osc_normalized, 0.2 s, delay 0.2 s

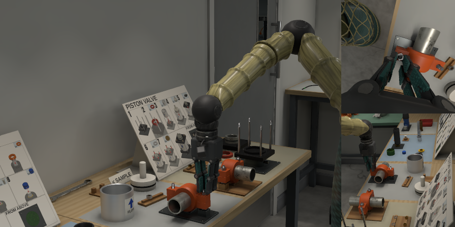R 561 -174 95, 0 1 -100, 97 -26 0, 16. Camera 169 1319 683, 31 -92 -23, -95 -31 -2

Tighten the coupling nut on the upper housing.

[-0.018, 0.011, 0.001, 0.000, -0.004, -0.348, 1.00]
